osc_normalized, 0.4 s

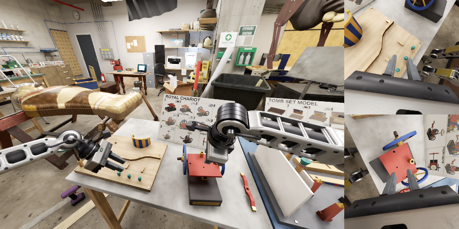R 438 -51 157, 32 8 -94, 95 -5 32, 29. L 398 291 70, 24 -60 -77, -92 -38 1, 28. Base. Camera 129 18 490, 86 17 -49, 20 -98 0

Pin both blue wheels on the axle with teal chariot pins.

[-0.132, 0.560, -0.057, 0.131, 0.122, -0.262, 0.48, -0.101, 0.261, -0.074, 0.108, 0.041, 0.068, 0.50, 0.000, 0.000, 0.000]
